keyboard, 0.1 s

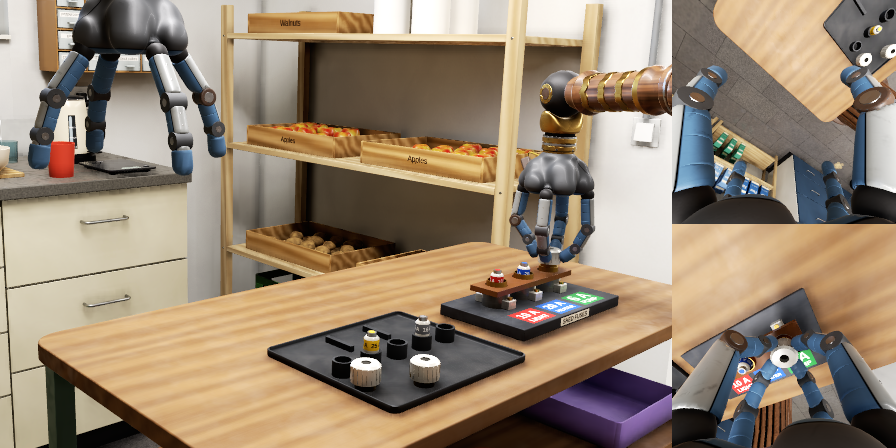R 402 336 1418, 0 100 0, 87 0 -50, 34, tips 0 -26 179, 27 1 179, 0 27 180, -27 0 178. L -229 113 920, 0 100 0, 76 0 65, 195, tips 0 110 179, 110 0 179, 0 -110 179, -110 0 179. Base. Camera 1283, 1 21 98, 100 -3 0

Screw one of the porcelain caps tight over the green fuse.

R> q2
